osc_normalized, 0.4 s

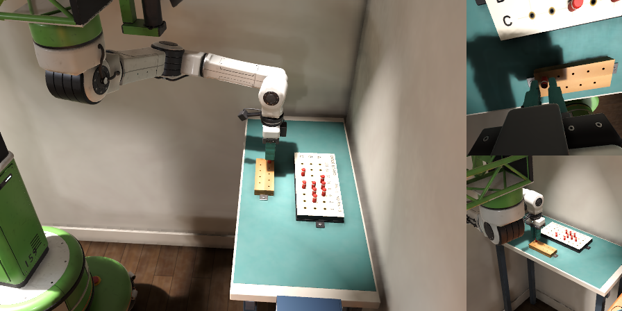R 730 308 881, 0 0 -100, 14 -99 0, 18. Base. Camera 861 -804 1778, -17 76 -63, 98 21 -1

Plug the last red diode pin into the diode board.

[-0.004, 0.001, -0.086, 0.000, 0.000, 0.000, 0.62, 0.000, 0.000, 0.000]
